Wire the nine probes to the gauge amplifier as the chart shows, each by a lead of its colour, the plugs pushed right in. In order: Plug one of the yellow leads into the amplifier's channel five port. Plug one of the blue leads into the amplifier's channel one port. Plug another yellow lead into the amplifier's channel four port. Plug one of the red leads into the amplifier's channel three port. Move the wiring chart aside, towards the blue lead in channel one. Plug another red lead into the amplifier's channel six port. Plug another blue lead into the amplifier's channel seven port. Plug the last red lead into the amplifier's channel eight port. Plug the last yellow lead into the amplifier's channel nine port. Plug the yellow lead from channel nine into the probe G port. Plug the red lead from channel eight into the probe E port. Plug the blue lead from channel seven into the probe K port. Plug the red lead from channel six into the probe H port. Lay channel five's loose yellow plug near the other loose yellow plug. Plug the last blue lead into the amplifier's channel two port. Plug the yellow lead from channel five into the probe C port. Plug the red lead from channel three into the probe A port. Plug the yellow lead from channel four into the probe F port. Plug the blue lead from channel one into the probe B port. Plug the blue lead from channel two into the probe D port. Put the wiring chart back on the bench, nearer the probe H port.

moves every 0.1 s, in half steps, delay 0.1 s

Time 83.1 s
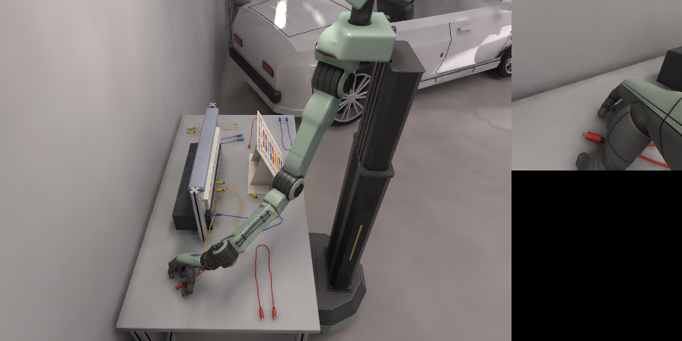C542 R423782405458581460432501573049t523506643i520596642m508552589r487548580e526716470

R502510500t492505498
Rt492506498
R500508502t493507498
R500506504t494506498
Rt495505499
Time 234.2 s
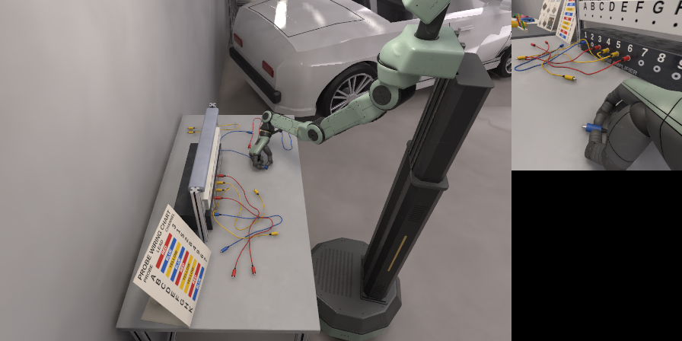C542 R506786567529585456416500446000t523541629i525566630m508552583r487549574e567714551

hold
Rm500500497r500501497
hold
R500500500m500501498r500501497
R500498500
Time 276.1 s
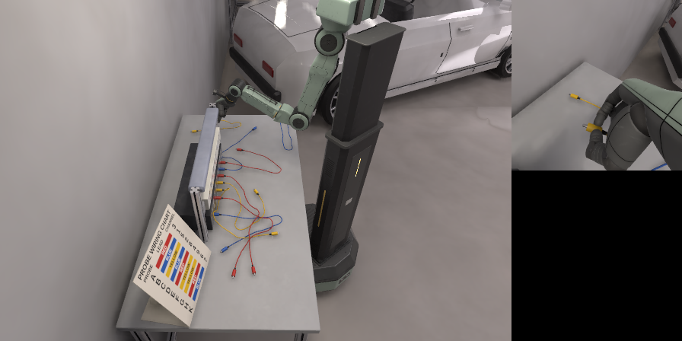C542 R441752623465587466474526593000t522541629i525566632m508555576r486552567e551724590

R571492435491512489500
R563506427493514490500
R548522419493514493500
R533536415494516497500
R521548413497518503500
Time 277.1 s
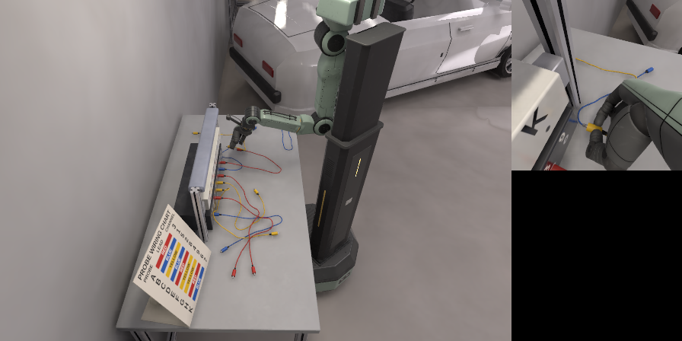C542 R463766582457585470500534594000t522541629i525566632m508555576r486552567e574726584

R482534481
R483520495499500501500
R489510500
Rt503516492i503484490m500500499
Rt502512495i502488493m500500498r500500499
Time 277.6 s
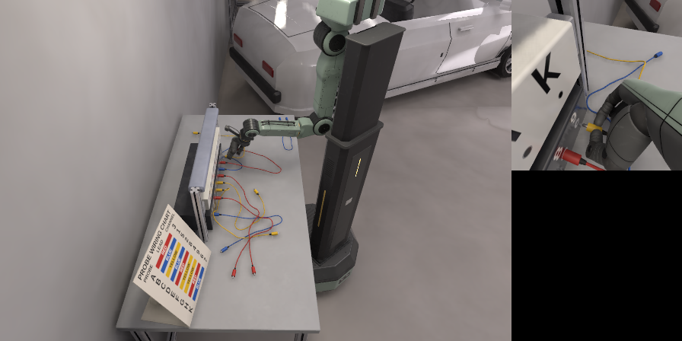C542 R459775576453583471501534594000t522541629i525566632m508555576r486552567e572726584

Rt502509496i502490494m500500499
hold
Rr500500501
hold
hold
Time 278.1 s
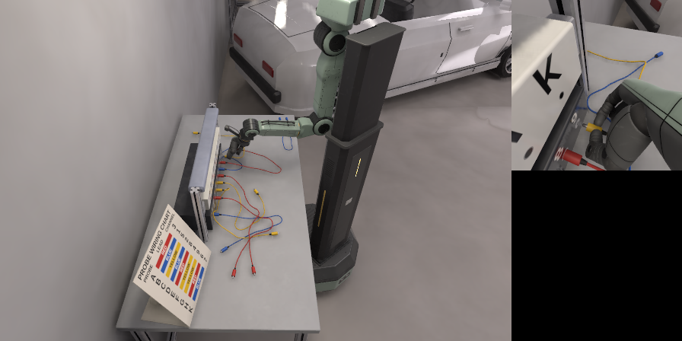C542 R459775576453583470501534594000t522541629i525566632m508555575r486552567e572726584

R500500500500498500500
R497500500
R496500502500498500500
R494502500499496499500
R494502500
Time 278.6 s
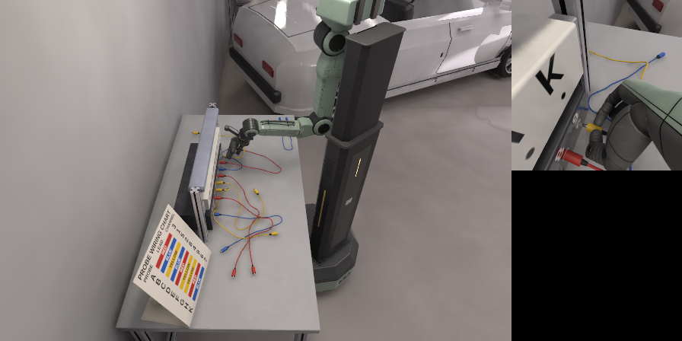C542 R458775576454583469500534594000t522541629i525566632m508555575r486552567e572726584

R493500502500500500500
R493500502
R494500500
R494500500
R494498500
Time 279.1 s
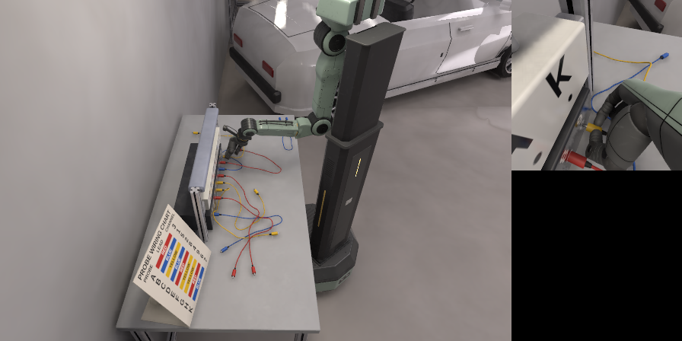C542 R456775576454583469499535594000t522541629i525566632m508555575r486552567e570726583

R496498499
Rt502511495m500499501
Rt502513494i502488492
Rt502514493i502486491m500500501
Rt502517491i503483489
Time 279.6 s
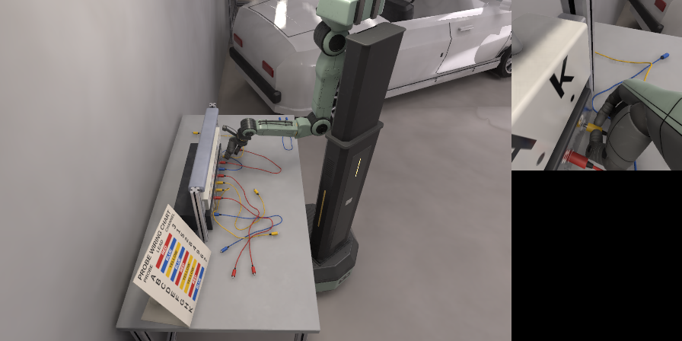C542 R456775576454583469499535594000t522541629i525567632m508554575r486552567e570726583

R497496500t502518490i502481487
R497494497t503519489i500480486
R496494499
R493496499t504515492i503484489m500500499
R489496500t504512494i503487492r500500499
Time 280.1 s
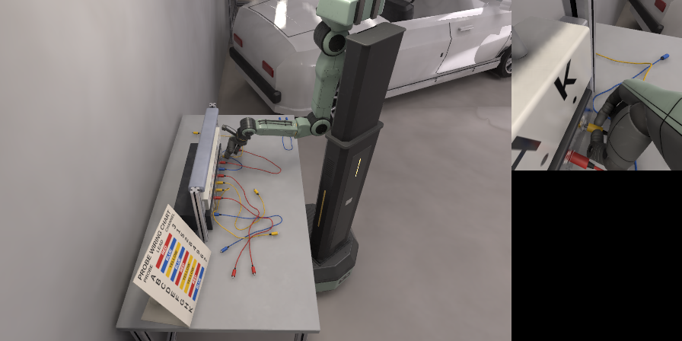C542 R455774576454583469499535594000t521542629i524567632m508554576r486552567e569726583

R487496499t504513493i503485490
R486496498t504515492i503483489
R484496496t504517491i501481487r500500501
R486498498t505519490i502479486m500500501
Ri504480486
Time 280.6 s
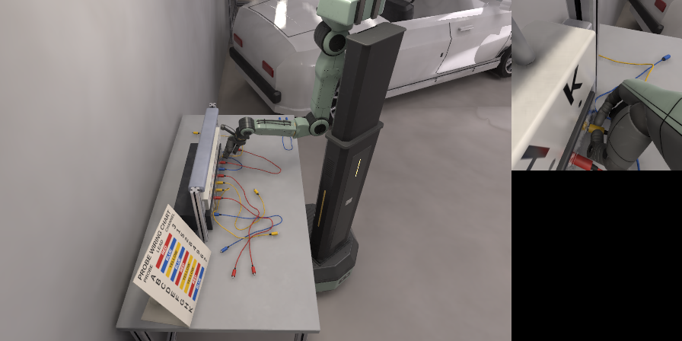C542 R454774577454583469500535594000t521542629i525567632m508554575r486552567e568726583

R497500497
R504502498
R506502500
Rt504515492i504483489m500500499r500500499
Rt503512495i503487492
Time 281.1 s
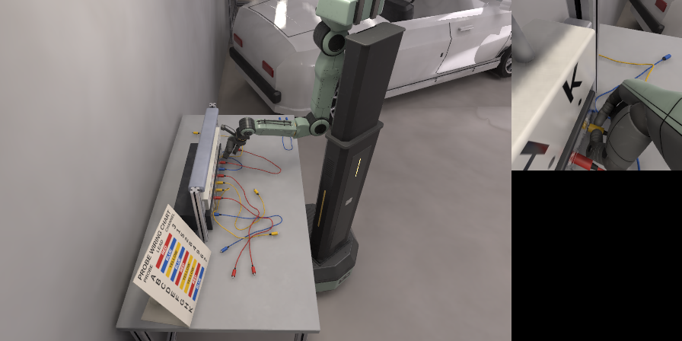C542 R454774576454583469499535594000t522542629i524567632m508554576r486552567e568726583

Rt503514493i503485490
Rt502511495i502488493
Rt500504498i499495497
Rt499500500i498500500
Rt500499500i499501500
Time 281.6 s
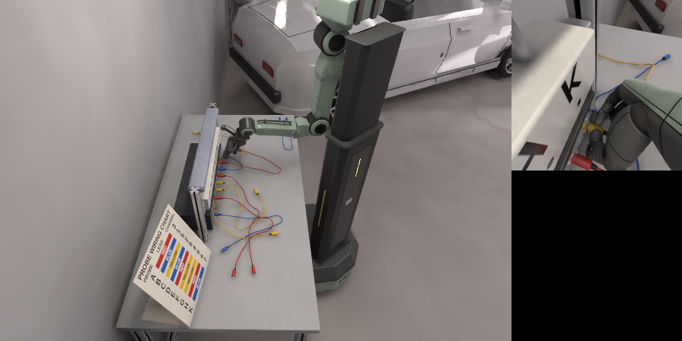C542 R454774576454583469499535594000t522541629i525567632m508554575r486552567e568726583

Rt500499500
Rt500498500i500501500
Rt500496499i500503499
Rt500493500i499508499m500499504r500498504
Rt500495500i499508499m500499507r500498506
Rt500498500i499505499m500500507r500499507
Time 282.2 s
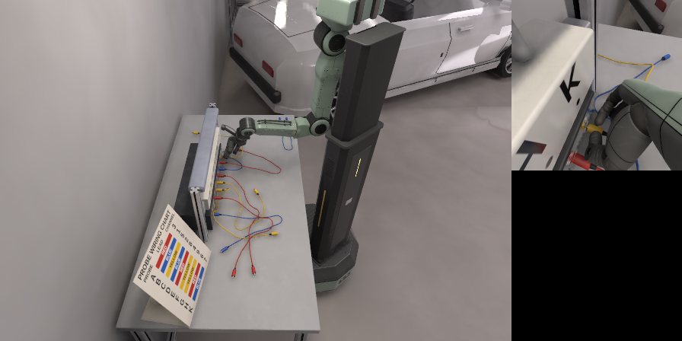C542 R454774576454583469499535594007t522537629i524572632m508554576r486552567e569726583

Rt500501500m500500507r500499507
Rt500502500m500500507r500499506
Rm500499506r500498505
R503500500500502500500i500499500
R503502500500506503500
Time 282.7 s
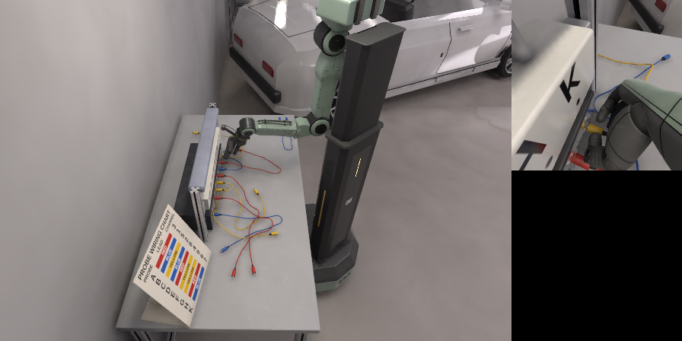C542 R454774576454583469499535594010t522536629i523577631m508553588r487549578e569726583

R504502498500508503500
R504502498500508503500
R504502498500506503500
R504504498500506503500
R501502499
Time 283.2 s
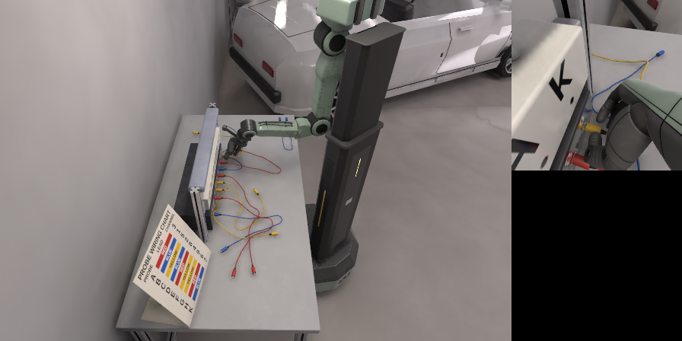C542 R455775576450582472504535594009t522536629i523576631m508552589r486548580e570726583

hold
hold
Rt500503500i500496500
Rt500504500i500495500
Ri501495500
Rt500502500i501495500
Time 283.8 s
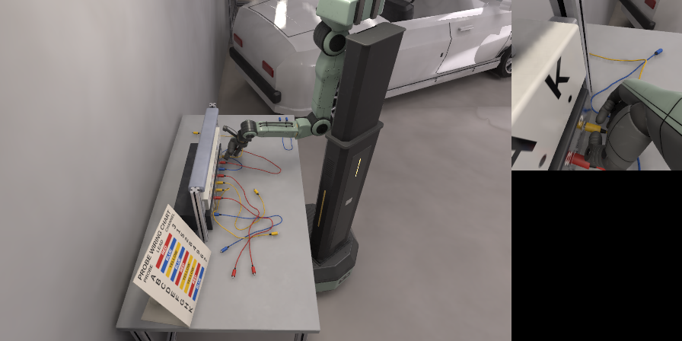C542 R455775576449582473505535594005t522538629i524573631m508552589r486548580e570726583

Rt500502500i501495500
Rt500498500i500495500
Rt500502498i500497498
Rt502510494i502491494m500500497r500501497
R500500500t502517491i503486491m500500496r500500496
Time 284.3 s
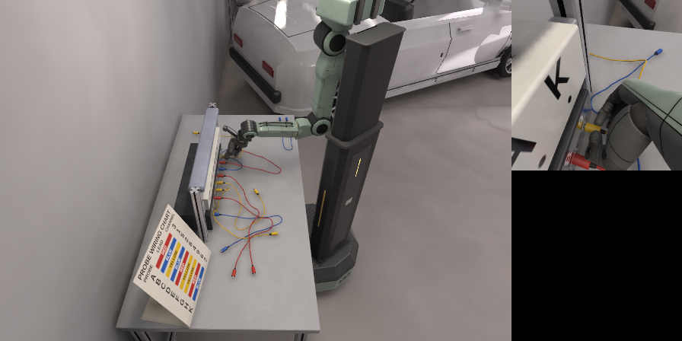C542 R456775576449582473505535594002t522539629i524568631m508552589r486548580e570726583

Rt502518491i503485490m500500496
Rt502519491i503483490m500500496r500500497
Rt502515493i502486492m500500496r500500497
Rt501510496i501490495m500500496r500500497
Rt501509496i502491495m500500496r500501497
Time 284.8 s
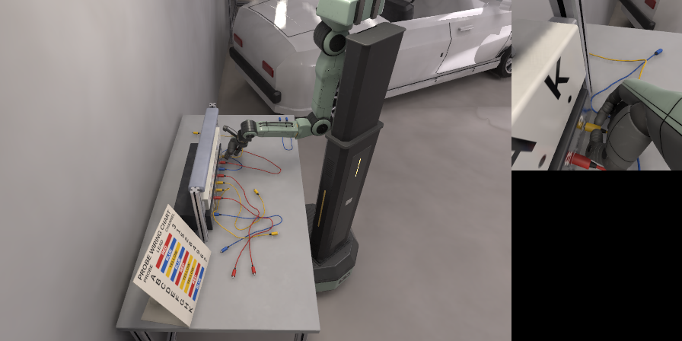C542 R455775576449582473505535594000t522541628i525567631m508552583r486548574e570726583

Rt501511495i502489494m500500496r500501497
Rt501508496i501492495m500500497r500501497
Rm500501497r500501497
Ri502492495
Rm500501499r500501498
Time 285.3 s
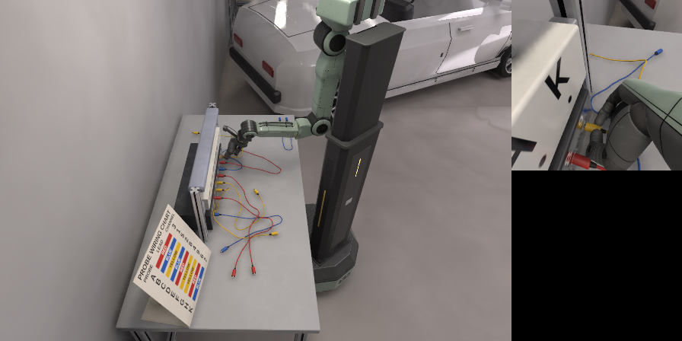C542 R455775576449582473505535594000t522541628i524567631m508553577r486550569e570726583

hold
hold
R497498500
R494496500
R490496499t501509496i501491495r500501500
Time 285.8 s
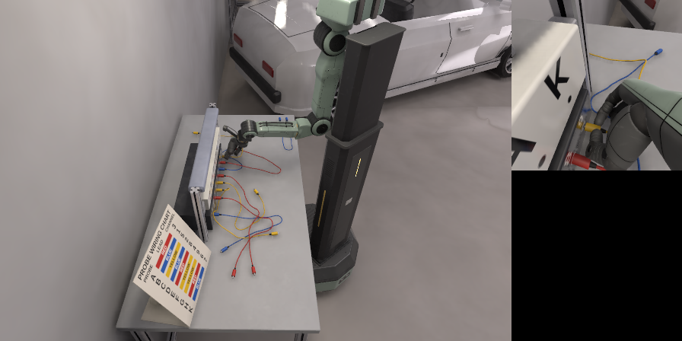C542 R456775576449582473505535594000t522541628i525567631m508554576r486551567e570726583

R487496499t502511496i502489494
R487496499t503512495i503487493
R486498498t504514493i503485491
R483498498t504515493i501483489
R486498498t505517491i501481487
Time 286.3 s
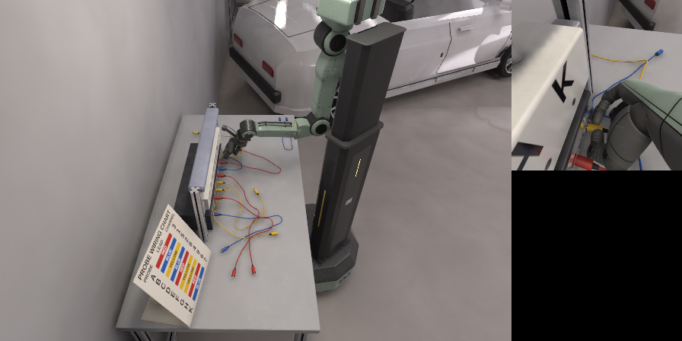C542 R454774576449582473506534594000t520542628i528568631m508554576r486552567e568726583

R490500499i504482488
hold
R499500501
R504500501
R507500501
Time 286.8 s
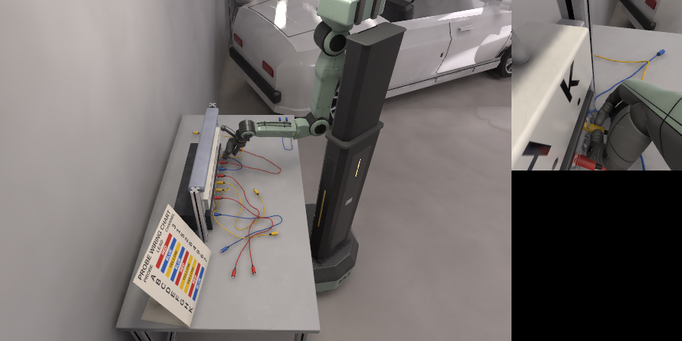C542 R453774576449582473505535594000t521542628i525568631m508554576r486552567e568726583

hold
hold
R501498501
hold
hold
